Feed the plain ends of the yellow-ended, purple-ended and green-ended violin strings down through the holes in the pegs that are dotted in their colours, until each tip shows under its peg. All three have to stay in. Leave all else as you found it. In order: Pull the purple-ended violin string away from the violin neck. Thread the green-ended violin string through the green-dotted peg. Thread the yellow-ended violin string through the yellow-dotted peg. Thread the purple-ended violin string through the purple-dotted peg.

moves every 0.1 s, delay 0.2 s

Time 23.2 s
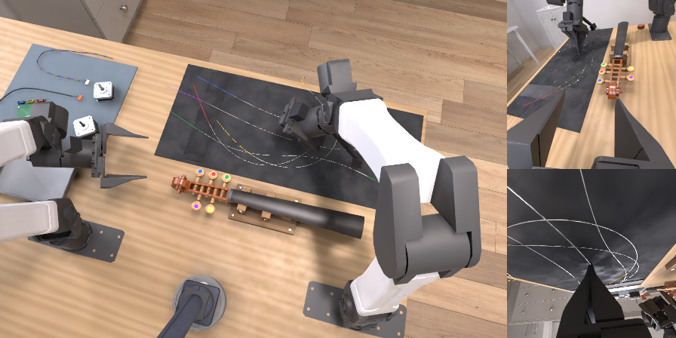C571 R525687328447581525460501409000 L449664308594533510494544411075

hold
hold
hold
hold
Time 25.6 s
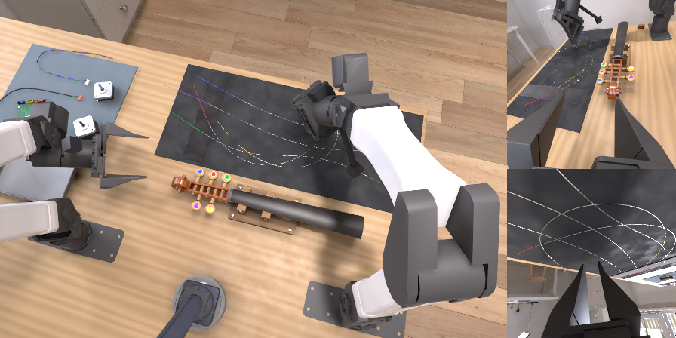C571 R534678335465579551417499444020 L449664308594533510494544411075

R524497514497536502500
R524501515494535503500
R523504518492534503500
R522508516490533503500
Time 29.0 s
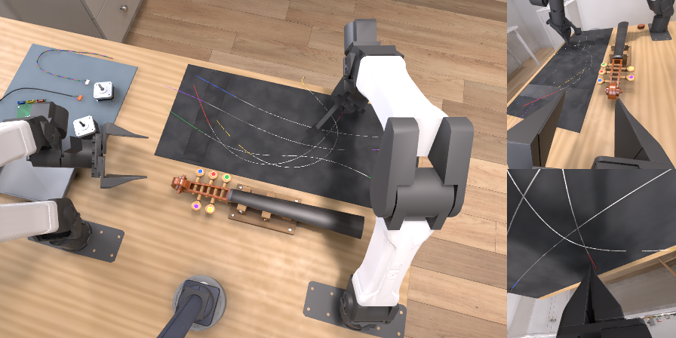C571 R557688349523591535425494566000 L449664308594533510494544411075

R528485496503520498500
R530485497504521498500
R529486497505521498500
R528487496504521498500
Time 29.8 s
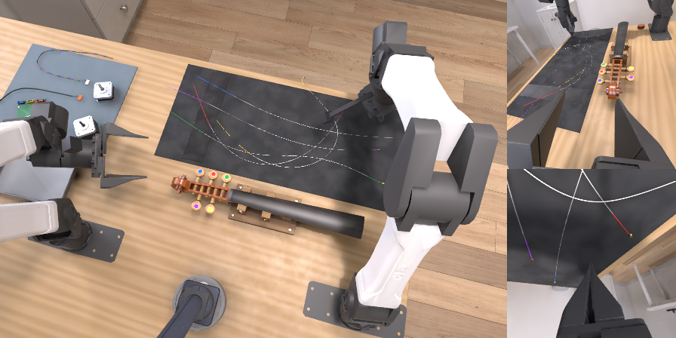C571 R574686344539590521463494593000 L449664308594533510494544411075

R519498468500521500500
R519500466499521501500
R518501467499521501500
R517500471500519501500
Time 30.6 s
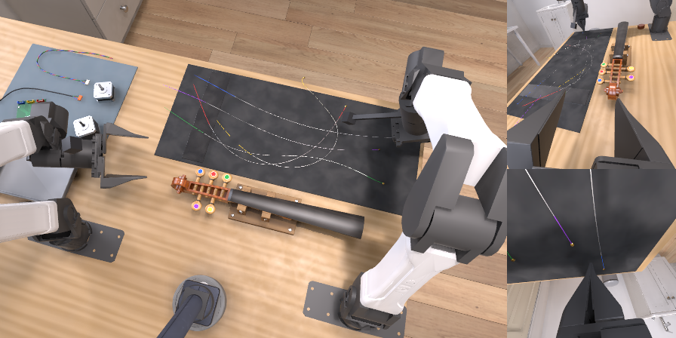C571 R586686327543590502513492599000 L449664308594533510494544411075

hold
R502497497500502499500
hold
hold
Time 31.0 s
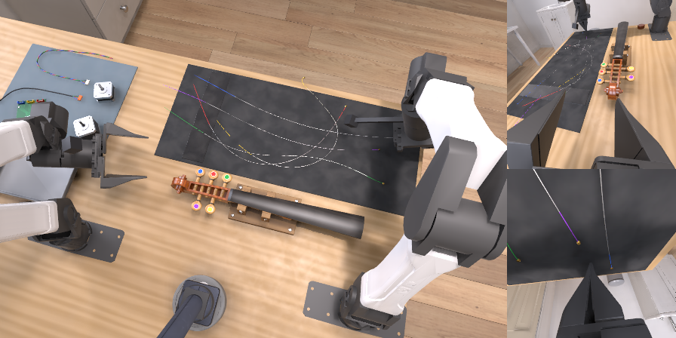C571 R587687325542591500516493598000 L449664308594533510494544411075

R496489504500495500500
R488483510500489501510
R483480516500483502507
R478482521500479503505
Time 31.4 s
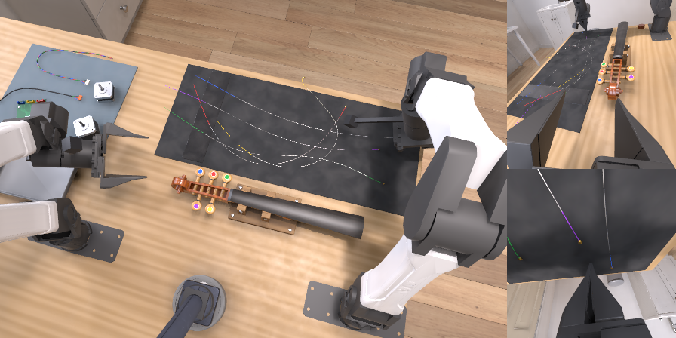C571 R586686325542591500513494599000 L449664308594533510494544411075

R474487525499474504500
R473495526498472505506
R471503525496470506500
R470506524496470506505
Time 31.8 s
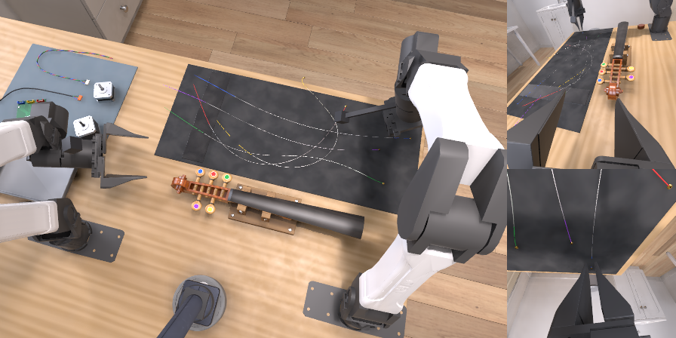C571 R578680333537592512484494599017 L449664308594533510494544411075

R470505524497470505500
R471503524497471505500
R473502523497473505500
R476502521497475505500
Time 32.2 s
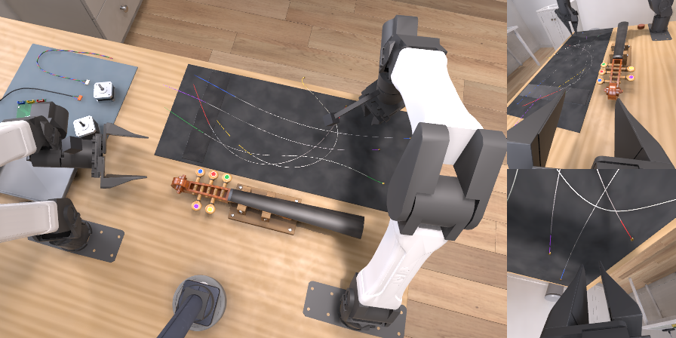C571 R567682342525595520447496585022 L449664308594533510494544411075

R479506516497479504500
R481510514497483503500
R485515509498489502500
R489517506
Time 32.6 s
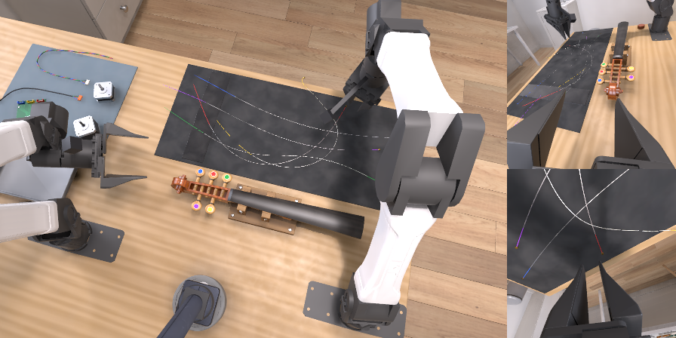C571 R560682349514596523425495565022 L449664308594533510494544411075

R493516503
R495515501
R496516499
R497517498
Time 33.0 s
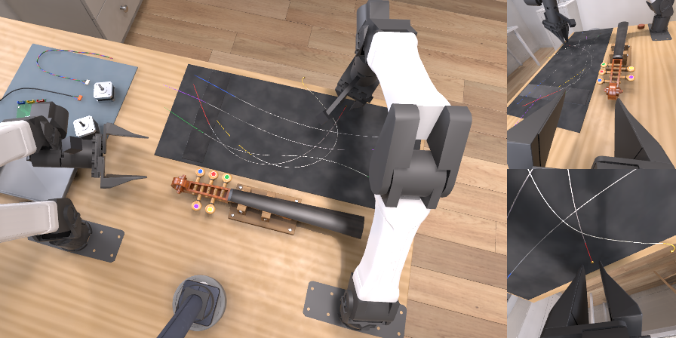C571 R557686352512596524421494561022 L449664308594533510494544411075

R497516498
R496513499
hold
hold
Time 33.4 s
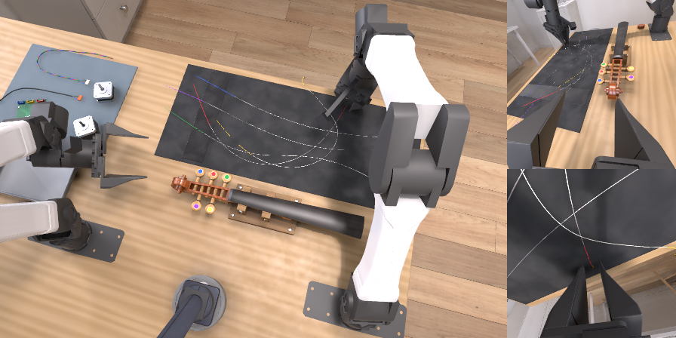C571 R557688352512596524421494561022 L449664308594533510494544411075

R498508500492498506494
R499505502487498510491
R497507502488498509500
R497510502495499505487
R498510501
R498510502
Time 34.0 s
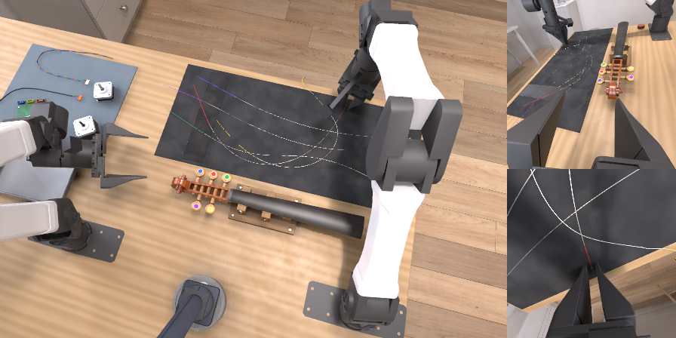C571 R557689352504599513420496560013 L449664308594533510494544411075

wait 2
R503500500500504501500
R509491498501508501500
R517487494502514501500
R523485492503518500500
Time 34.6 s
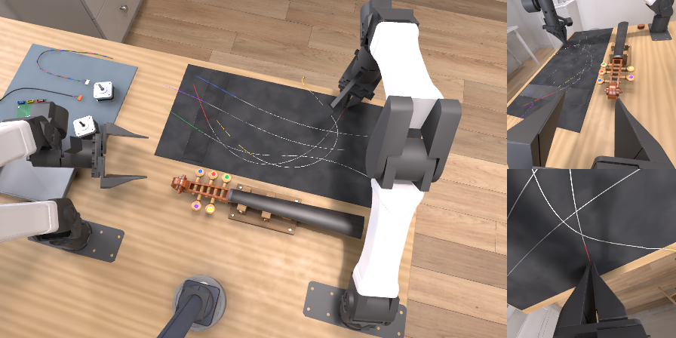C571 R558689352504599512421496561002 L449664308594533510494544411075

R526485492504521500500
R527486494504521499500
R527490494504521499500
R528493494503522499500
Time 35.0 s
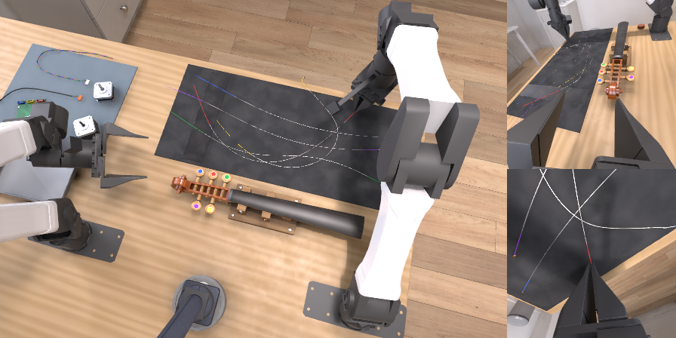C571 R565687349506599511436495577002 L449664308594533510494544411075

R527495492502522499500
R526495490502521498500
R524496483502521498500
R522496478502522499500
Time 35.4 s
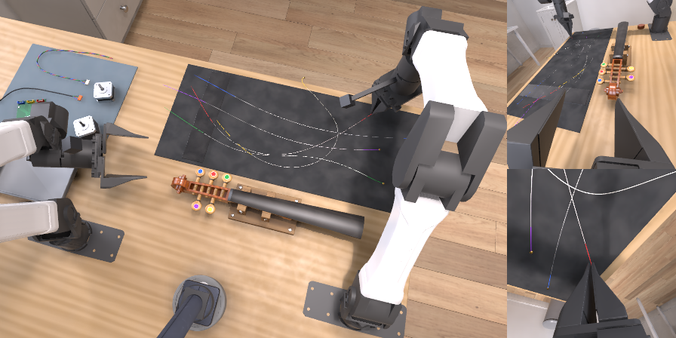C571 R575685346508599511460494591002 L449664308594533510494544411075

R521497474502522499500
R521497473502522499500
R519498471502521499500
R517499473502519500500
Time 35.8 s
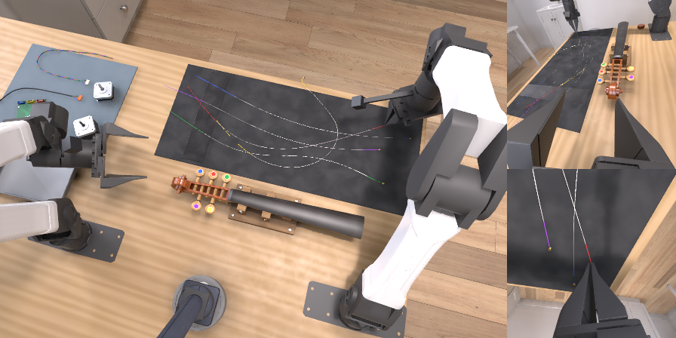C571 R582686338511599508486494599002 L449664308594533510494544411075

R513501477502515500500
R510501483501512500500
R506500490501507500500
hold
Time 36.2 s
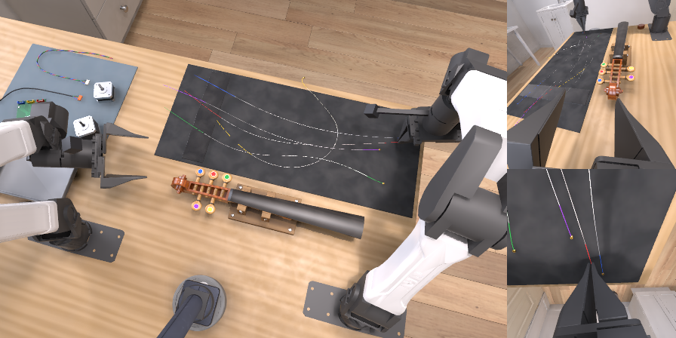C571 R588687327511599506511493599002 L449664308594533510494544411075

hold
hold
R502496500502501499513 L501501502503505503494
R502494500 L501503504507509507489
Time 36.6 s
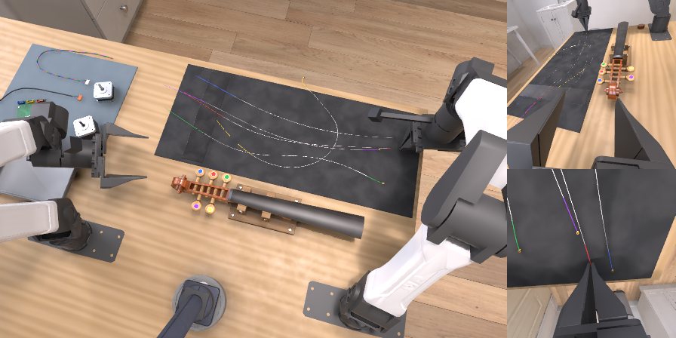C571 R589688325511599504516494599002 L449664308594533510494544411075

R500484500502501500500 L501504507511514510500
R496473498502499502500 L502505507513518512494
R487469496503496507500 L503506508514520514500
R476471494505492512500 L503507509515522516494
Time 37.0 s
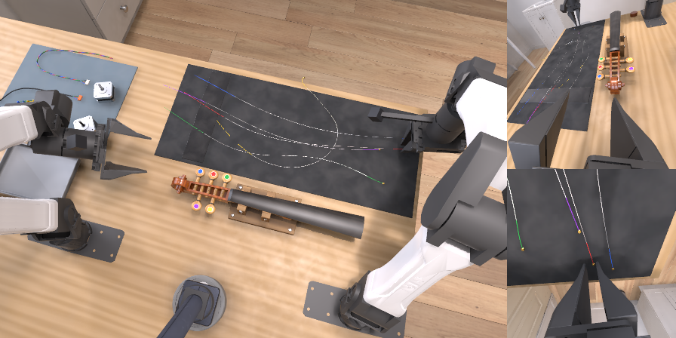C571 R589686324510599504516494599015 L450665310591541502478552417058

R464473489506487518500 L502508509516524516500
R456474484507485521500 L501508509515525515495
R451475479508484524500 L500507508515526514500
R450473477509484526500 L500507508514527513494
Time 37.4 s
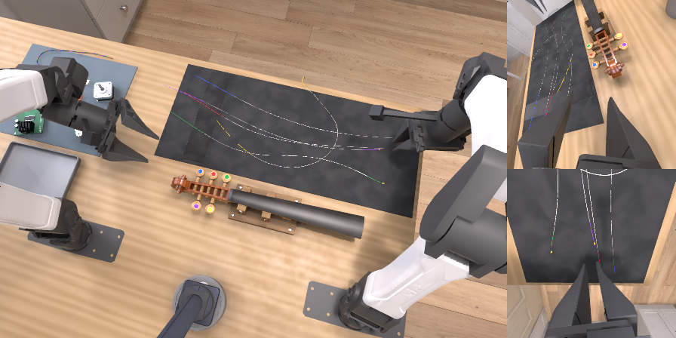C571 R578676321491599509504491600015 L451667314580559488447560440047

R450469478511484527500 L500506509514528512500
R452465478512485526500 L500506509513527512494
R455461478514487526500 L500507510513528512500
R458458477516489526500 L500508510513528511495
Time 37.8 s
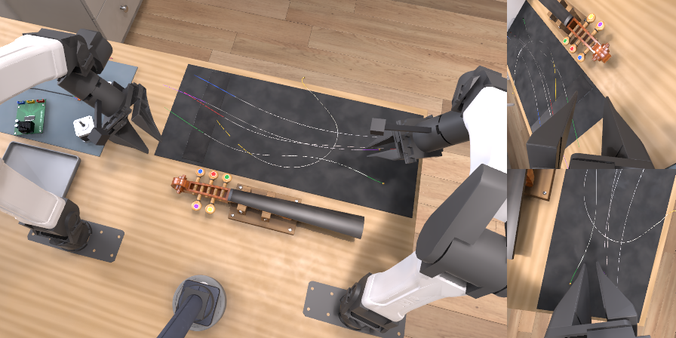C571 R559666313456589515488478597015 L452670318563574477422558475035

R462459479516491525500 L500507511512528510500
R467460481516493523500 L500505510511529510494
R474465485515496520500 L500505511510530510500
R479469487513498517500 L500505511510530510495
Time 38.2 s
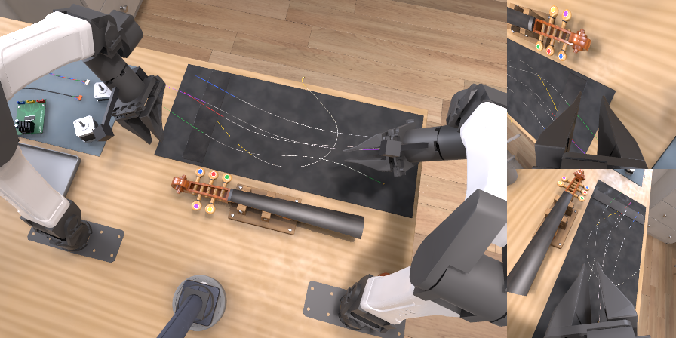C571 R544651306427565522486454588015 L452673322542586472413547515024

R484474490510499514500 L500506512510530510500
R488479493508499510500 L500506511510530510495
R492487495505499506500 L500505512509530510500
L501503512508530510500
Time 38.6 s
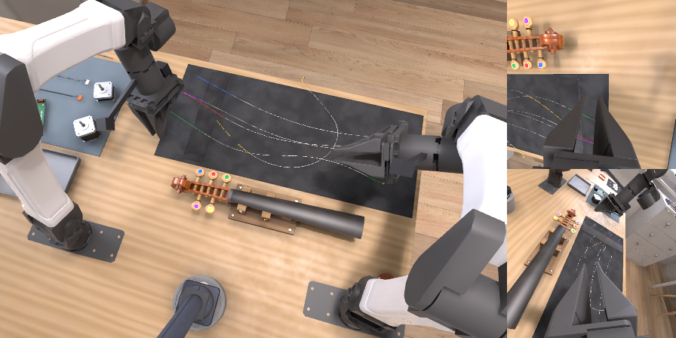C571 R537640302415544529495439579015 L452674326520594473422532554014

L502501512507531510500
L502501511506531510500
L501501511506530510500
L501501512506530511500
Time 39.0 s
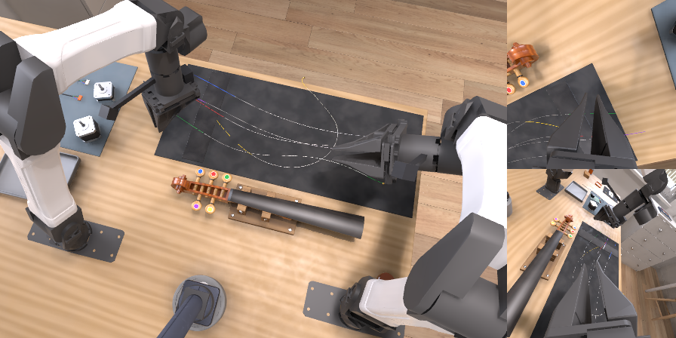C571 R536639301414541530496436577015 L453675330498598480447516583014

L501500513506531511500
L502500513505531511500
L501499513505530511500
L502500514505530512500
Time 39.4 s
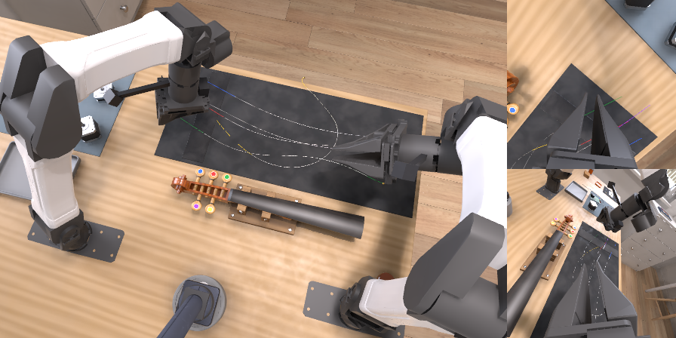C571 R536639301414541530496436577015 L453675335480598493483503598014

L502503514504530513500
L502507513504530513500
L500512511503528513500
L500515510503525513500
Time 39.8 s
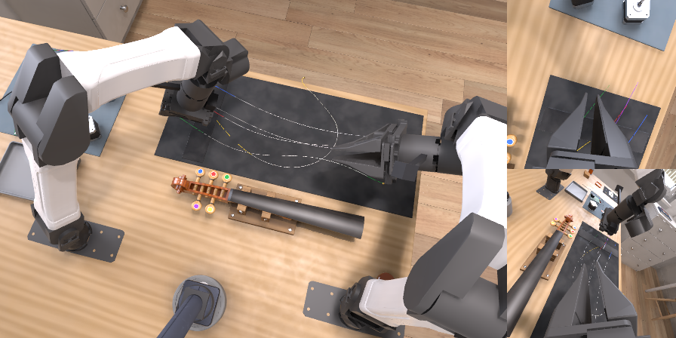C571 R536639301414541530496436577015 L454675340467594511522497597014

L501516509503522511500
L502515508502518509500
L500512505501511506500
hold
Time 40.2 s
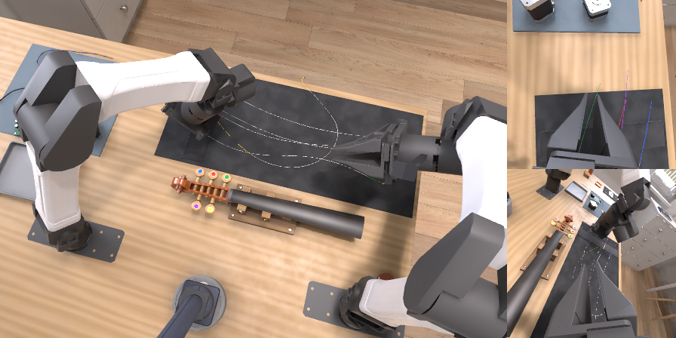C571 R536639301414541530496436577015 L455679343459588526552498586014

hold
hold
L504510500500504501500
L509515500501506501500
L510517500501506501500
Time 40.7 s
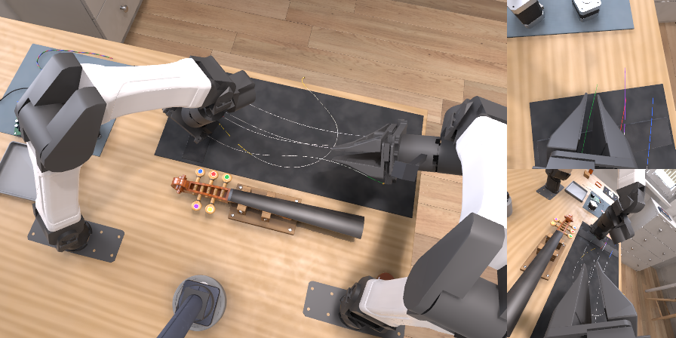C571 R536639301414541530496436577015 L455680344459586529556499583014

L507515500501505501500
L503513500
L501513499
L500513500
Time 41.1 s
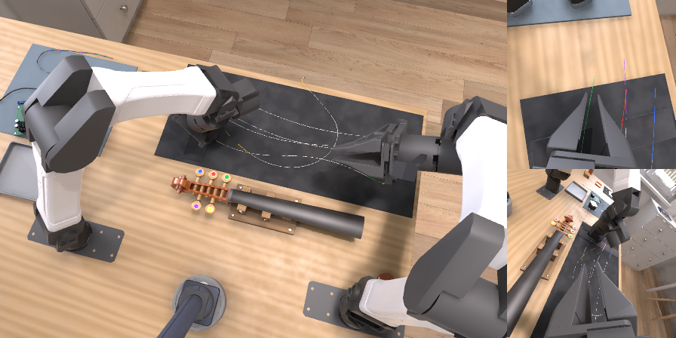C571 R536639301414541530496436577015 L458685345462587532561497580014

L499512500
L499511500
L499511500
L499511500
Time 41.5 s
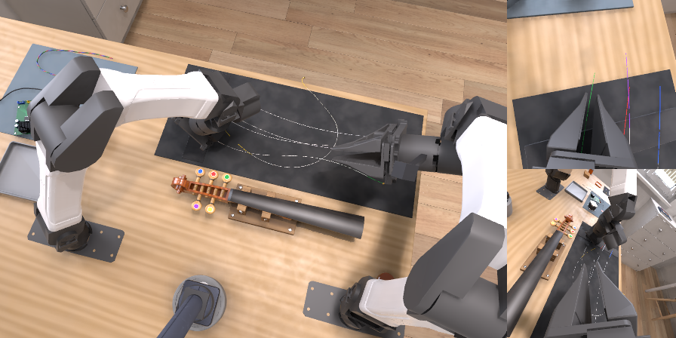C571 R536639301414541530496436577015 L459688345462587533561497579014

L499514499
R497497497
L498514499499501501500
hold
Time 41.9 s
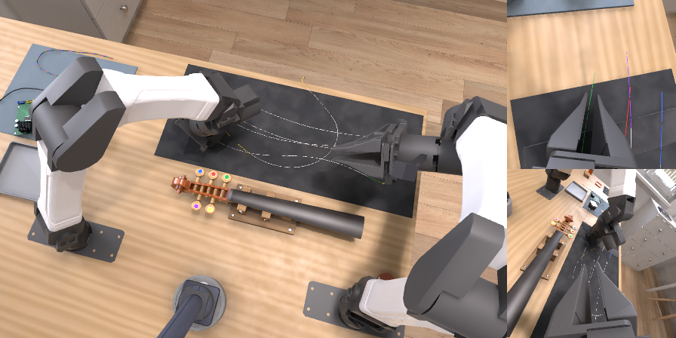C571 R536639301414541530496436577015 L459689345462586534562496579014

hold
L499514498498501500486
hold
L500514499498500500500
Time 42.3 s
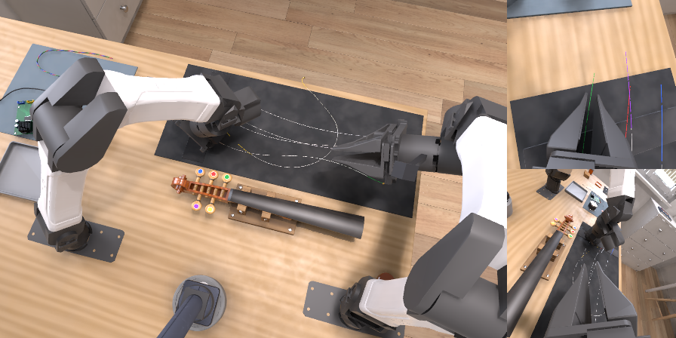C571 R536639301414541529496436577015 L459689345462586535562496578014

L501514501
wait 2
L503502498499497494500
L505490495499494490500
L507479492499491486500
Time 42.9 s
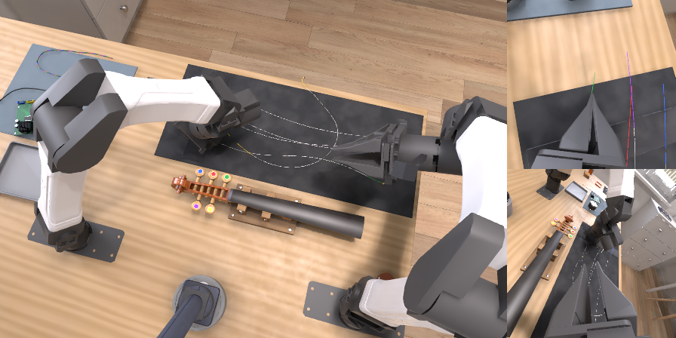C571 R536639301414541529496436577015 L458689344460585534563498578000

L508471494500491486500
L508474498501493488500
hold
L502492500
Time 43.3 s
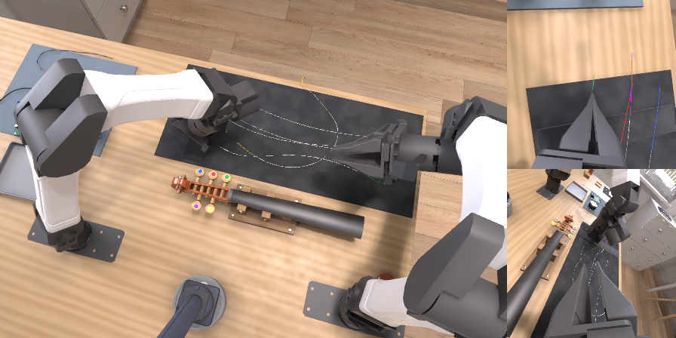C571 R536639301414541529496436577015 L460683341468590530555492583000

hold
hold
hold
L505487495500495492500
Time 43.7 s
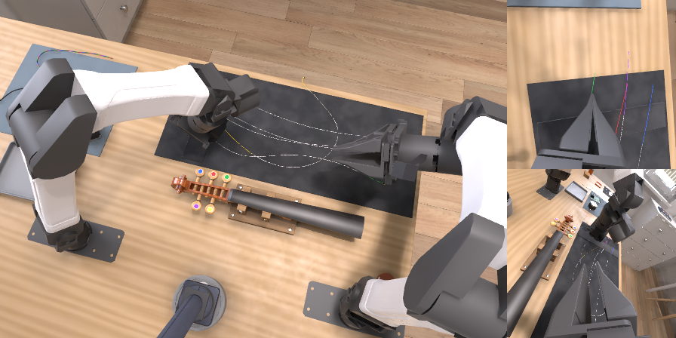C571 R536639301414541529496436577015 L460682341470591530554490584000

L508479489500490486500
L511471484501486480500
L513467481501484477500
L516464477501483474500
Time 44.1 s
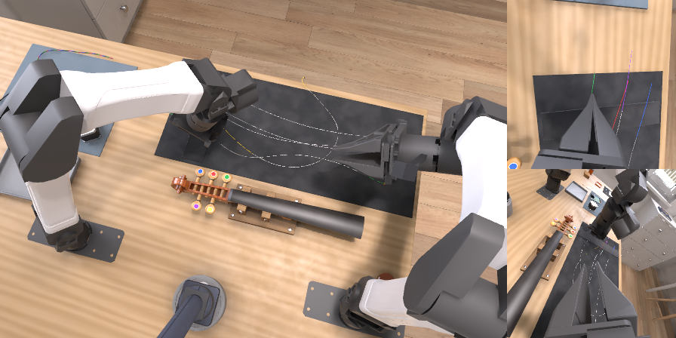C571 R536639301414541529496436577015 L462678339477593528546485588000

L519462475500482473500
L519461473500482472500
L519460472500481471500
L519464471501481471500
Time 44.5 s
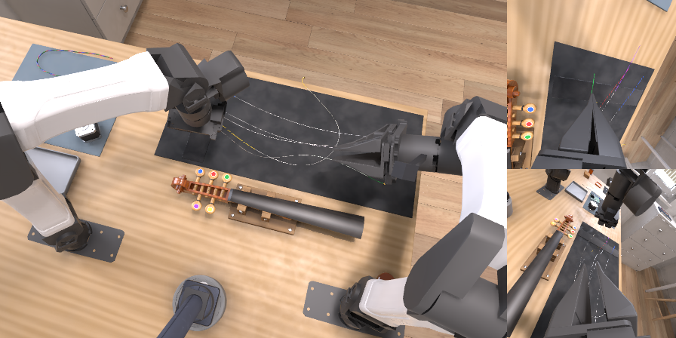C571 R536639301414541529496436577015 L468666331502596527517474595000

L519472469500481471500
L520487464500481471500
L521499460500482472500
L521506458500482472500
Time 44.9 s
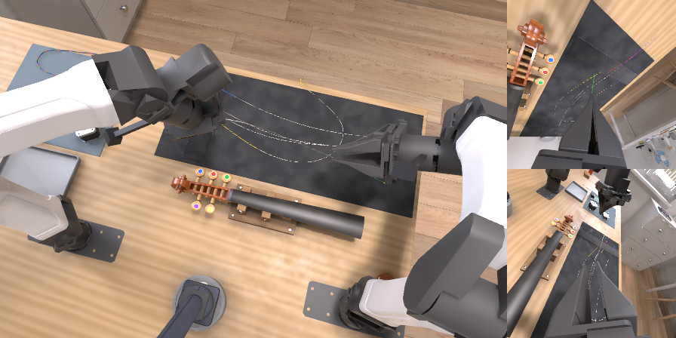C571 R536639301414541529496436577015 L475653320530590533481472594000

L519506460500482473500
L517505463500483474500
L515506468501484477500
L512511475501488482500
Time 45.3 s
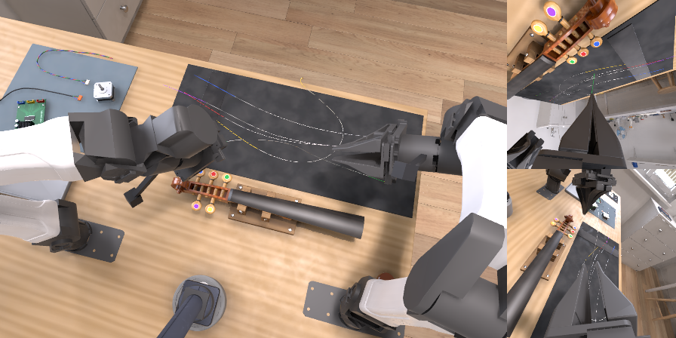C571 R536639301414541529496436577015 L483655304551575542451485586000

L509516482500492487500
L505516489500495491500
L503511493
L502506496501498496500
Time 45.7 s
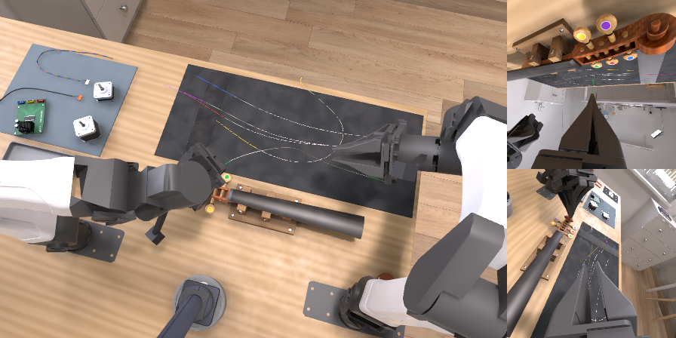C571 R536639301414541529496436577015 L487661295558564550437496578000

hold
hold
hold
hold
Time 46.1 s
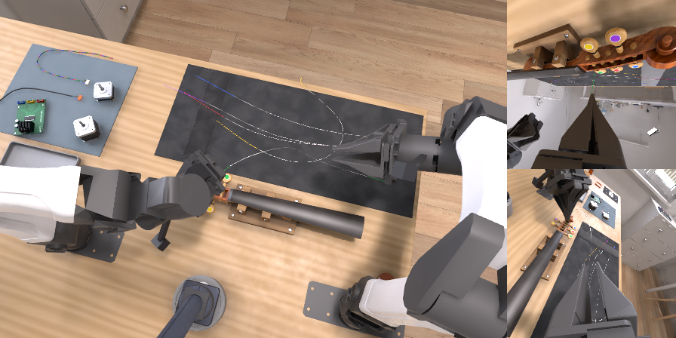C571 R536639301414541529496436577015 L488663293560561552436498576000

hold
hold
hold
hold
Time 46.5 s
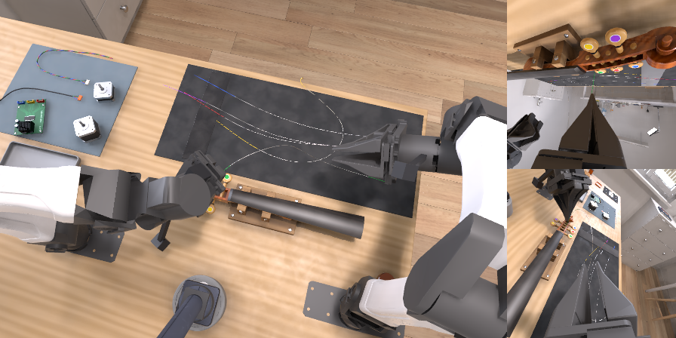C571 R536639301414541529496436577015 L488663293560561552436498576000

hold
hold
hold
hold
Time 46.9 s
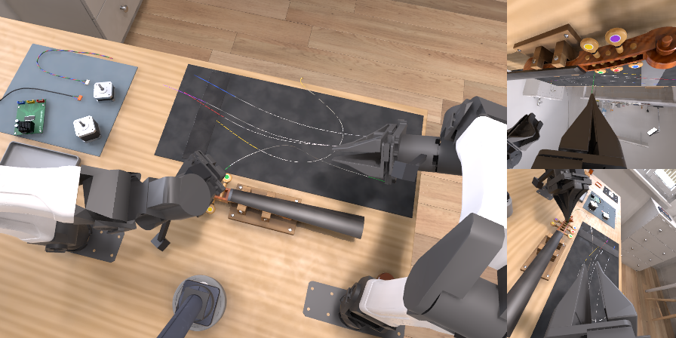C571 R536639301414541529496436577015 L488663293560561552436498576000

hold
hold
hold
hold
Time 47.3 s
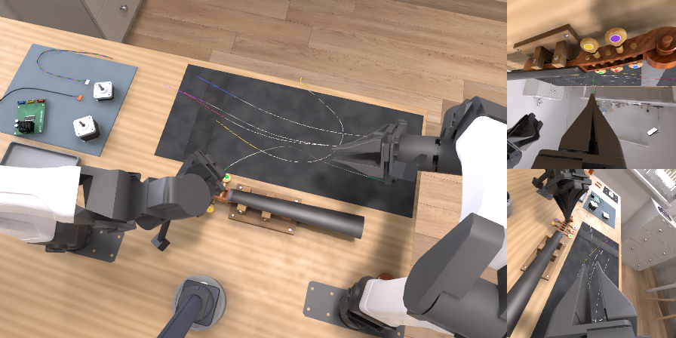C571 R536639301414541529496436577015 L488663293560561552436498576000

hold
hold
L499500498500499498500
L500500496500499497500
L500501495500499496500
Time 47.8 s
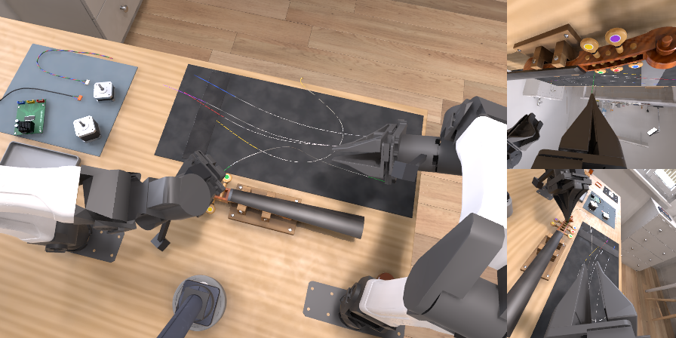C571 R536639301414541529496436577015 L488663293560561552436498576000

L501501496501500496500
L501500497501500496500
hold
L500498500500499498500
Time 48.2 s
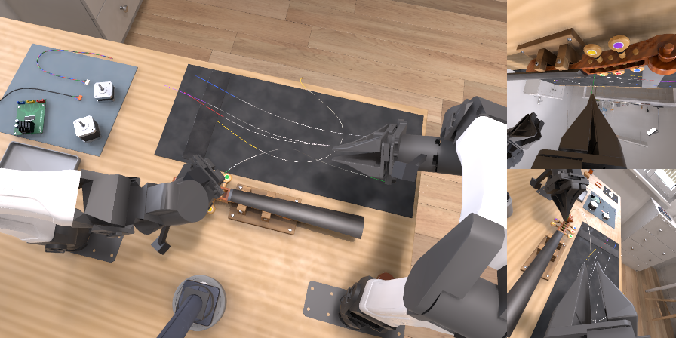C571 R536639301414541529496436577015 L488664292561560552436499576000

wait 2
L500501500500499500500
L500504500500499501500
L500507500501499502500
L500509501501499503500
L500509500
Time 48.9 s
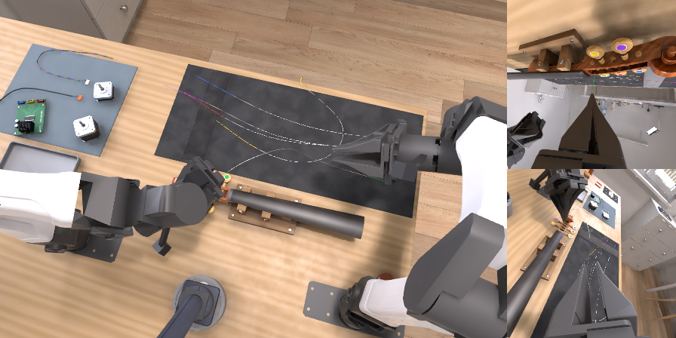C571 R536639301414541529496436577015 L488664291562559552436500577000

L501508500
L501508500
L500510501
L498511501
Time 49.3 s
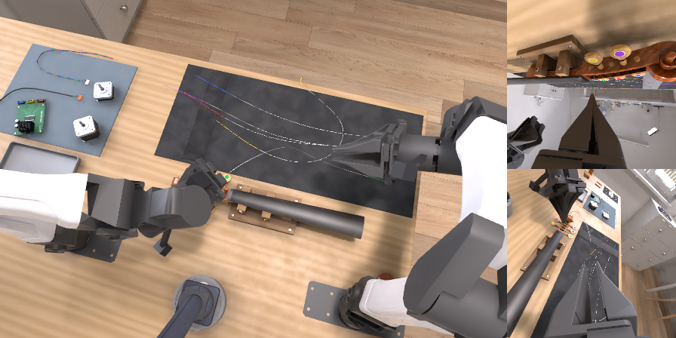C571 R536639301414541529496436577015 L489666291560561552436498577000

L498510500
hold
hold
hold
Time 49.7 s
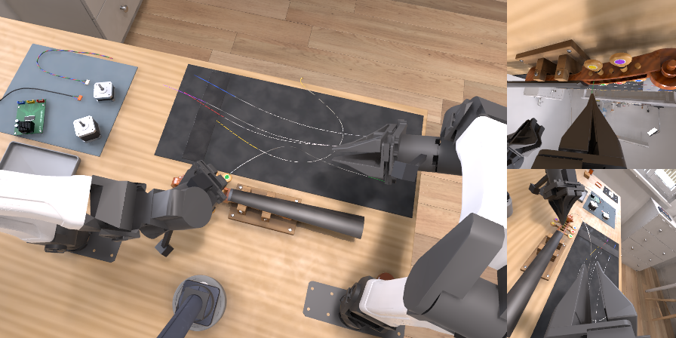C571 R536639301414541529496436577015 L489669291560561552436498577000

hold
hold
hold
hold
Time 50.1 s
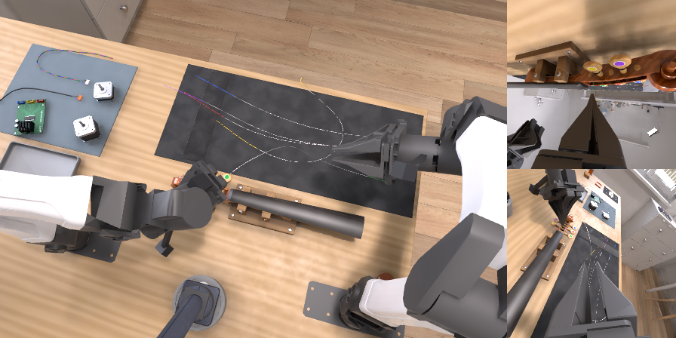C571 R536639301414541529496436577015 L489669291560561552436498577000

hold
hold
hold
L499506500
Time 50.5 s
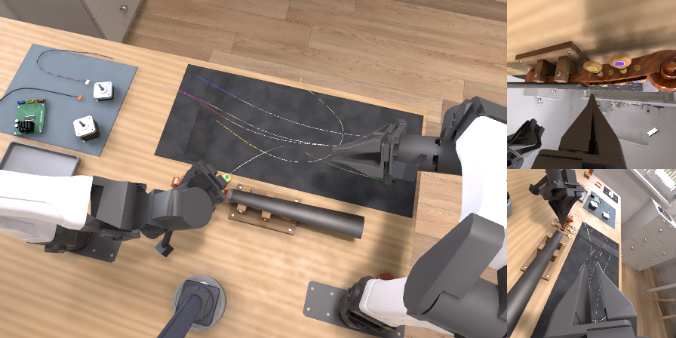C571 R536639301414541529496436577015 L489669291560561552436498577000

L499507500500499501514
hold
hold
hold
L498502500
